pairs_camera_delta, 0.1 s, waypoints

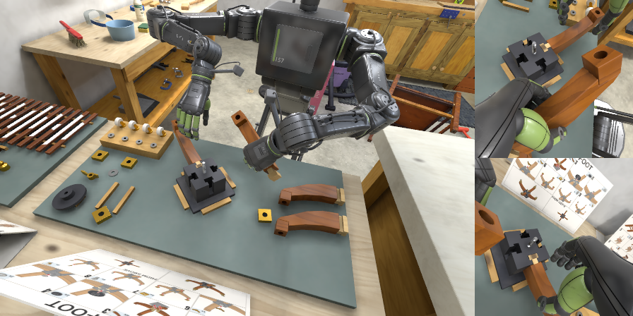R -116 -91 693, -6 70 71, -33 66 -68, 60, tips 15 9 124, 21 84 125, 4 84 126, -12 85 122, -28 86 109. L 71 -23 667, 24 1 97, 89 -41 -21, 27, tips 16 -26 124, 21 -69 126, 3 -68 125, -12 -66 122, -26 -65 109. Base. Camera 1385, 7 -69 -72

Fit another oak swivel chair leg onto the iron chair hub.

R: position x=-2 y=+0 z=+3 rotation rx=+0.3 ry=+0.1 rz=+0.3 grip=+1 thumb thumb_x=+0 thumb_y=+0 thumb_z=+0 index index_x=+0 index_y=+0 index_z=+0 middle middle_x=+0 middle_y=+1 middle_z=+0 ring ring_x=+0 ring_y=+0 ring_z=+0 little little_x=+0 little_y=+1 little_z=-1 | L: position x=-16 y=-1 z=+8 rotation rx=-3.0 ry=+4.3 rz=+17.3 grip=-15 thumb thumb_x=+3 thumb_y=-52 thumb_z=-32 index index_x=-2 index_y=+35 index_z=-16 middle middle_x=+2 middle_y=+17 middle_z=-7 ring ring_x=+0 ring_y=+7 ring_z=-3 little little_x=+1 little_y=+3 little_z=-1 | base forward=-1 left=+0 turn_left=+0.0
